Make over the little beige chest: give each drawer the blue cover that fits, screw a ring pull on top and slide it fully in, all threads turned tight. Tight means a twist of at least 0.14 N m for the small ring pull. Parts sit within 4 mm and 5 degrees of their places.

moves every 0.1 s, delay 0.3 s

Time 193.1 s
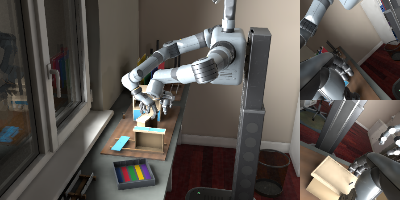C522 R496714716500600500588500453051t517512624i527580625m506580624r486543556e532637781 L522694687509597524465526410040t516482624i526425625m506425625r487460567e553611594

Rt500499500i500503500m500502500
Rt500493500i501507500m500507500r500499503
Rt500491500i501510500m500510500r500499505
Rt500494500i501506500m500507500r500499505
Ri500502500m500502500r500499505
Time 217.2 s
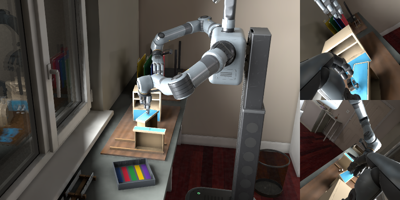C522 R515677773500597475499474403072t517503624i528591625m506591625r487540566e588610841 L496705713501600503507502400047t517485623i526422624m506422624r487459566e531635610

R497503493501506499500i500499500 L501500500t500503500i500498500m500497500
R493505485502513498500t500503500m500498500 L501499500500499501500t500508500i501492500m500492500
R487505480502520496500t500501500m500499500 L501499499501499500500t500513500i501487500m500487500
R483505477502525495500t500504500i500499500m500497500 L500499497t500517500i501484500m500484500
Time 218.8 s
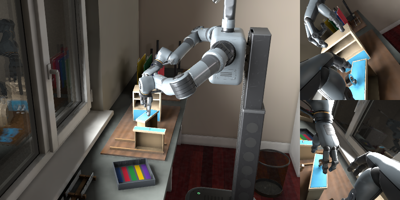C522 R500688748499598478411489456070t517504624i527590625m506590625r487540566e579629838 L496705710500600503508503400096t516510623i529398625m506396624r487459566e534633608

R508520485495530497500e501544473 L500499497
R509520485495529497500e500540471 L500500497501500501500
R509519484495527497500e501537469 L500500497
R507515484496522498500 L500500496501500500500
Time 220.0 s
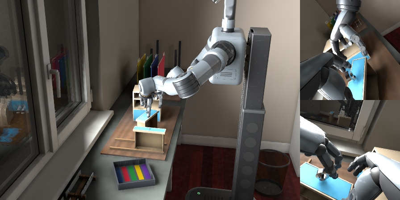C522 R504705731484594470411500546070t517503624i527590625m506590625r487540566e579670813 L496705707499600507507507401096t516510623i529398625m506396624r487459566e536631605

R500514495500501500500
R500515494
R499513495500501500500
R499513496
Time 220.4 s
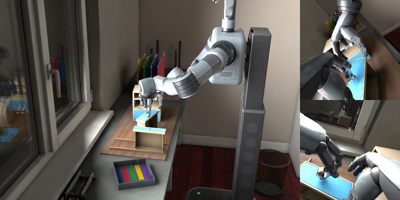C522 R504707731485594470411500546070t517503624i527590625m506590625r487540566e579670812 L496705707499600507507507401096t516510623i529398625m506396624r487459566e536631605

R499511497e497501497
R499506498
hold
hold
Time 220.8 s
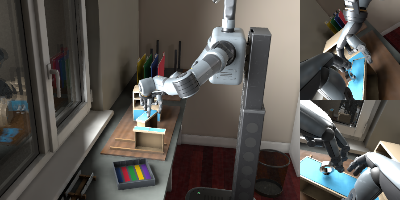C522 R504713729484594470412500547070t517503624i527590625m506590625r487540566e579672809 L496705707499600507507507401096t516510623i529398625m506396624r487459566e536631605

hold
Rt500504500i500496500m500495500
hold
Rt500504500i500496500m500495500
Rt500504500i500496500m500495500
Ri500496500m500495500
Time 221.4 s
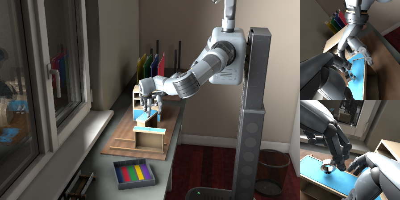C522 R503714729484594470412500547068t517504624i527589625m506589625r487540566e578672809 L496705707499600507507507401096t516510623i529398625m506396624r487459566e536631605

Rt500503500i500496500m500495500
Rt500504500i500496500m500495500
Rt500499500i500495500m500500499
Ri500499500m500501500
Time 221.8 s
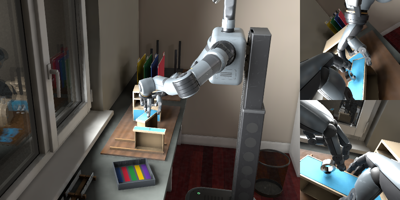C522 R503714729484594470412500547057t517509624i527583625m506582625r487540566e578672809 L496705707499600507507507401096t516510623i529398625m506396624r487459566e536631605

Rt501514499i500494499m500493498r500500499
Rt502530495i499488498m500485497r500500497
Rt503541490i499481497m500480495
Rr500500497
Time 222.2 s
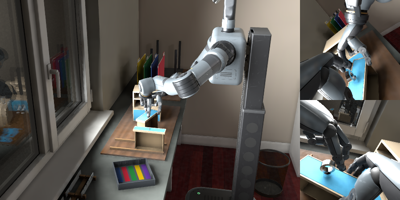C522 R503714729484594470412500547054t517509624i527580625m506580624r487540566e578672809 L496705707499600507507507401096t516510623i529398625m506396624r487459566e536631605

Rt504540489i498479496m500479494r500500497
hold
Rr500500497
hold
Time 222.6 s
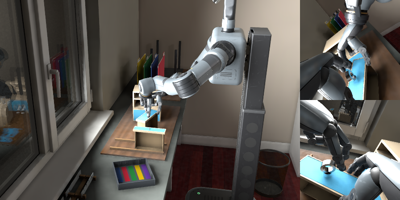C522 R503714729484594470412500547051t516512624i527579625m506579624r487540562e578672809 L496705707499600507507507401096t516510623i529398625m506396624r487459566e536631605

Rr500501497 L504500500
R501501500 L509500500
L514500499
Rm500478494r500501499 L518500497
R501501500 L516500493500501500500
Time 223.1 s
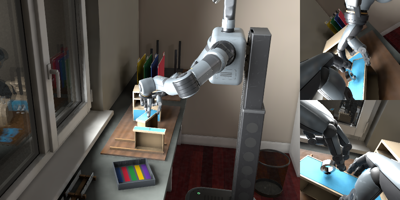C522 R503714729484594470412500547051t516512624i527579625m506579624r487541559e579672809 L497705707499600507507507401096t516510623i529398625m506396624r487459566e537631604

L511500487
L503500481500504500500
L495501478500507499500
L487500480500510499500
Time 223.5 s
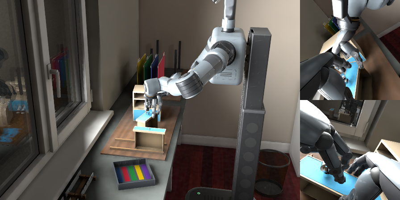C522 R503714728484594470412500547051t516512624i527579625m506579624r487542557e579672809 L504705704499600507507507400096t516510623i529398625m506396624r487459566e541628601

L480500485499511500500
L477500492500509500500
L477499499500505500500
L478500504500503500500
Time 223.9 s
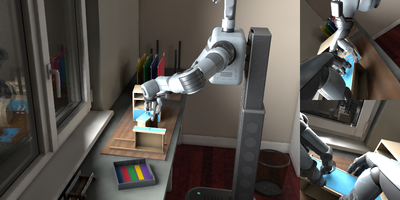C522 R504714728484594470412500547051t516512624i527580625m506579624r487542557e579672809 L501705696500600507495507400096t516510623i529398625m506396624r487459566e540624600

L477500507499505500500
L480500511499508500500
L486499518500510500500e480509520
L494500521500511500500i500498499
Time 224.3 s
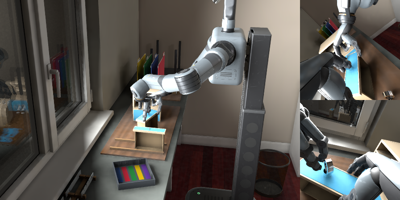C522 R504714728484594470412500547051t516512624i527579625m506579624r487542557e579672809 L491705695501600507486507401096t516510623i529398625m506396624r487459566e535628605

L503500520500511501500i500496499
L512500513500510500500
L517500503500508500500i501494498
L518500496500506500500i501495498
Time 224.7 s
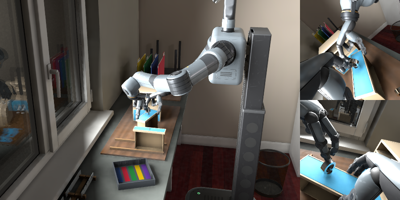C522 R504714729484594470412500547051t516512624i527579625m506579624r487542557e579672809 L486705703502600507471507405096t516510623i528400626m506396624r487459566e528632613

Rt506541489m500479494r500501499 L518501492500504500500
L514500489500505500500
L507500485500508500500i500498499
L499500484500509500500i500498499
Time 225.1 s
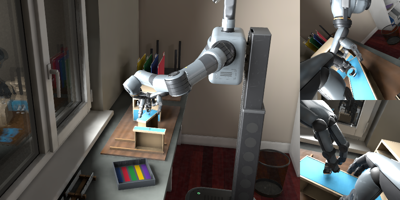C522 R504714728484594470412500547051t516512623i526579625m506579624r487542557e579672809 L493705704502600507461507408096t516510623i529396624m506396624r487459566e529632612

L490501483499508500500i500498499
L484500488499505500500i500498499m500503500
L481500497m500503501
L480500504
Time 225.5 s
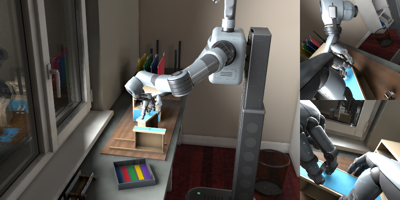C522 R504714728484594470412500547051t517512624i526579625m506579624r486543556e579672809 L495705698503600507451507413096t516510623i529399625m506394624r487459566e530631610

L481500509500500500500e488501513
L484500512e488502514
L486500514
L490500511m500499500
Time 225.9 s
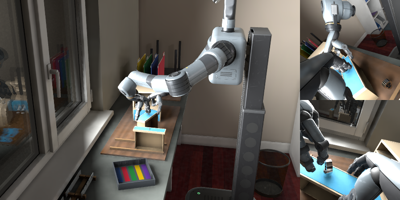C522 R504714728484594470412500547051t517511624i526579625m506578624r486543556e579672809 L488705696503600506448507415095t516510623i528401626m506397625r487459566e528632613

hold
L500500501i501494498
Li501493498
Li501492497
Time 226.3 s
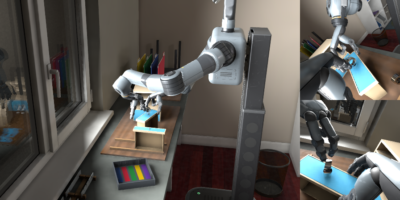C522 R504714729484594470412500547051t517511624i526579625m506578624r486543556e579672809 L482705702504600506448507415095t516510623i528401626m506397625r487459566e523634619

L501500504i501492497
L501499508
L505499511i501493497
L511499512
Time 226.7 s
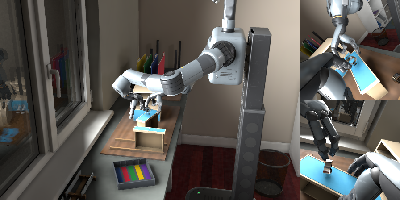C522 R504714729484594470412500547051t517511624i526579625m506578624r486543556e579672809 L482705702503600506448507415096t516510623i529399625m506396625r487459566e523634620

L516500509i501492497
L519500501
L520500493
L518500489
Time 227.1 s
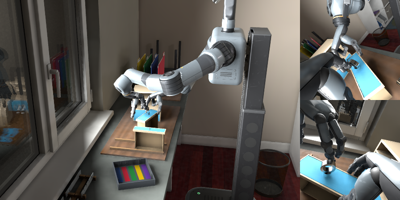C522 R504714729484594470412500547051t517511624i526579625m506578624r486543556e579672809 L484705706503600506448507415096t516510623i529398625m506396625r487459566e522635621

L515500487i500499499
L511501485i500502501
L504501483i500503501e507492490
L495500482m500501500
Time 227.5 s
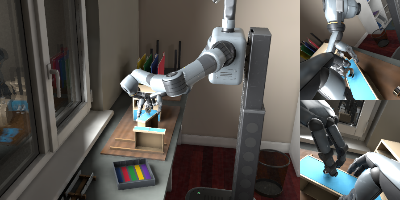C522 R504714728484594470412500547051t517511624i526579625m506578624r486543556e579672809 L493705703503600506448507415096t516510623i529393623m506396625r487459566e527633614

Rt503541489 L487500487m500502499
L482501494
L481500502m500502500
L481499509
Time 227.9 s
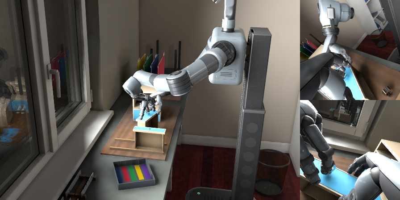C522 R504714728484594470412500547051t517511624i526579625m506579624r486543556e579672809 L494705696503600506448507415096t516510623i529396624m506394625r487459566e529631611

R500501500 L483499512
L485500514
L491501516m500499500
L498500518
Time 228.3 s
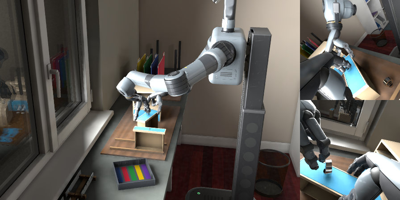C522 R504714728484594470412500547051t517511624i526579625m506578624r486543556e579672809 L486705698503600506448507415096t516510623i529396624m506397624r487459566e525633616

L507500517
L515500512e500498499
L519500504e503494493
L519500496e507494488
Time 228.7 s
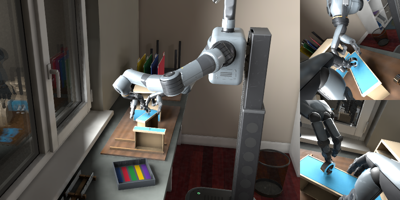C522 R504714728484594470412500547051t517511624i526579625m506578624r486543556e579672809 L483705705503600506448507415096t516510623i529398625m506396624r487459566e522635621

L519500490i500499500e510497486
L518501488e512498485
L513500486e511495486
L507500484i500501500e509493488
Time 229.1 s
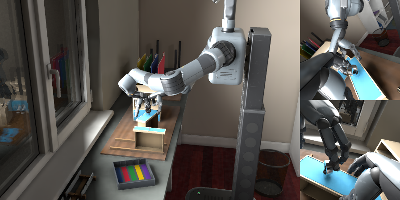C522 R504714728484594470412500547051t516511624i526579625m506579624r486543556e579672809 L491705706503600506448507415096t516510623i529395624m506396624r487459566e525633616

L503500486
hold
L500500498m500502500
hold
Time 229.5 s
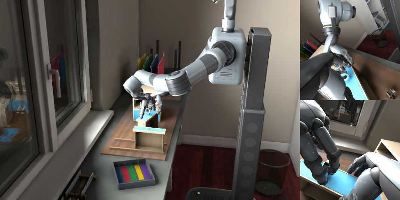C522 R504714728484594470412500547051t516511624i526579625m506579624r486543556e579672809 L496705699503600506448507415096t516510623i529397624m506394624r487459566e529631611

Lm500503500
Lm500502501
Lm500502501
L498501498m500502501
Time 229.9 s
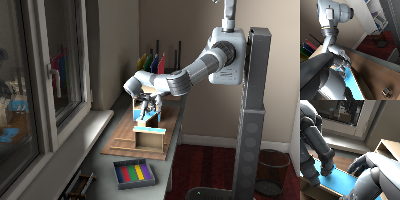C522 R504714728484594470412500547051t516511624i526579625m506579624r486543556e579672809 L496705698503600506448507415096t516510623i529396624m506395624r487459566e529630611

L497502496
L497503495
L497502495
L496501496
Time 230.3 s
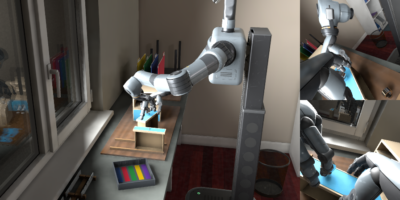C522 R504714728484594470412500547051t516511624i526579625m506579624r486543556e579672809 L496705698503600506448507415096t516510623i529396624m506396625r487459566e530631611

L495500497
L495500498m500501500
L495500499
L494500499
